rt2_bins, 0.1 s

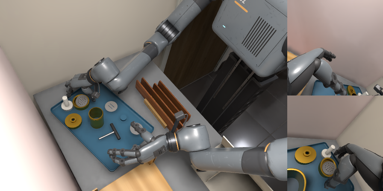R 633 -216 60, 0 0 -100, 73 -68 1, 87, tips 17 -5 123, 28 99 125, 6 99 125, -13 40 67. L 586 85 198, 47 -80 -37, -86 -51 1, 96, tips 17 13 122, 29 -106 123, 6 -107 125, -13 -40 67. Base. Camera 723 312 832, -35 -45 -82, -87 47 12

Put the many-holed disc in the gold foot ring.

0 130 128 127 128 128 103 24 128 128 128 128 128 128 128 128 128 128 128 128 128 128 128 128 128 128 0 128 128 128 128 128 128 128 128 128 128 128 128 128 128 128
